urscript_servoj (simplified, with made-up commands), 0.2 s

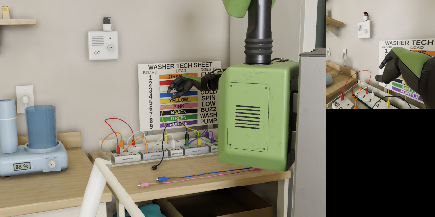R joints -11 91 73 19 126, 567 -583 262, 68 37 -63, 73 -44 53, 12, tips 15 28 124, 15 66 125, 6 44 74, -10 40 66. Torso joints 678. Base. Camera -235 1027 542, 46 -87 -19, -89 -46 -1
servoj([-0.1886, 1.5853, 1.2733, 0.3254, 2.1963])
rq_move(223)
set_thumb([0.015, 0.028, 0.124])
set_index([0.015, 0.066, 0.125])
set_middle([0.006, 0.044, 0.074])
set_ring([-0.010, 0.040, 0.066])
set_torso([0.678])
set_base([0.000, 0.000, 0.0000])

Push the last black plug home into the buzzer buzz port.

servoj([-0.1897, 1.5864, 1.2824, 0.3155, 2.1966])
set_middle([0.006, 0.043, 0.074])
set_base([0.000, 0.000, 0.0605])
